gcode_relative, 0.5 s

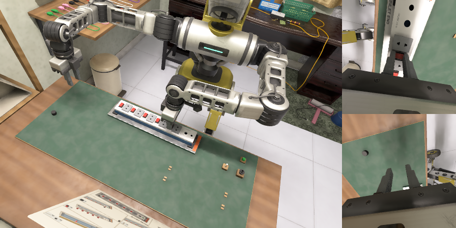R 339 -501 132, 0 0 -100, -99 11 0, 32. L 354 -71 71, 0 0 -100, 99 -11 0, 19. Base. Camera 824 10 728, -62 -11 -78, -31 94 11

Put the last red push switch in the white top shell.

T2 G91 G1 X0.0 Y0.1 Z1.9 A0.0 B0.0 C0.0 S0.0
